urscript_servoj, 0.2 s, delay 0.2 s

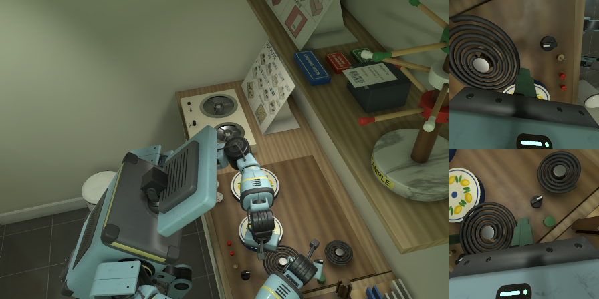R joints 132 32 -95 81 -68 59 -29, 639 -79 83, 17 54 -83, 96 -28 1, 0. L joints 139 7 -95 88 -75 87 -25, 486 -35 80, -1 0 -100, -96 26 1, 0. Torso joints 284. Base. Camera 465 -844 1420, -7 71 -70, 100 4 -6
servoj([2.3017, 0.5570, -1.6586, 1.4165, -1.1951, 1.0258, -0.5138]) # right
rq_move(255) # right
servoj([2.4187, 0.1210, -1.6603, 1.5426, -1.3177, 1.5240, -0.4339]) # left
rq_move(255) # left
set_torso([0.284])
set_base([0.000, 0.000, 0.0000])

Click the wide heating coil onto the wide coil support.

servoj([2.3658, 0.4982, -1.7010, 1.4080, -1.2108, 0.9888, -0.3317]) # right
servoj([2.4364, 0.2154, -1.6352, 1.5475, -1.3207, 1.5662, -0.6306]) # left
set_base([0.000, 0.000, 0.0003])
